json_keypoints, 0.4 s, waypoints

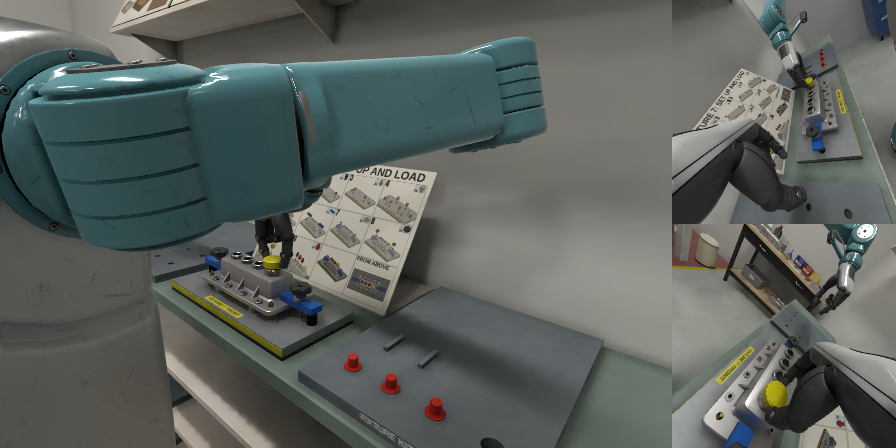R 443 -27 112, 0 -1 -100, 23 97 -1, 19, tips 13 22 124, 15 69 126, 7 44 66. L 492 273 174, 0 -1 -100, -40 92 0, 30, tips 15 -16 124, 15 -78 125, 7 -44 74. Base. Camera -76 -456 355, 84 49 -25, 51 -86 4
{"right": {"points": [442.5, -26.4, 232.3, 438.3, -46.5, 112.5, 447.2, -8.4, 112.2], "thumb": [13.1, 22.2, 124.2], "index": [14.7, 68.6, 125.6], "middle": [6.7, 44.0, 66.1]}, "left": {"points": [491.8, 273.2, 293.6, 481.8, 295.2, 173.5, 501.4, 249.8, 173.7], "thumb": [15.3, -16.3, 124.3], "index": [15.4, -77.8, 125.3], "middle": [6.5, -43.9, 74.1]}, "base": [0.0, 0.0, 0.000]}

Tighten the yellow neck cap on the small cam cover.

{"right": {"points": [440.8, -26.4, 231.0, 431.0, -34.7, 111.1, 448.7, -18.6, 110.9], "thumb": [18.1, 36.2, 121.3], "index": [16.6, 55.3, 122.6], "middle": [6.7, 44.0, 63.1]}, "left": {"points": [491.9, 273.0, 293.7, 482.0, 295.1, 173.6, 501.6, 249.7, 173.8], "thumb": [15.7, -16.4, 124.3], "index": [14.6, -77.4, 125.1], "middle": [6.5, -43.1, 72.8]}, "base": [-0.3, 0.1, 0.000]}
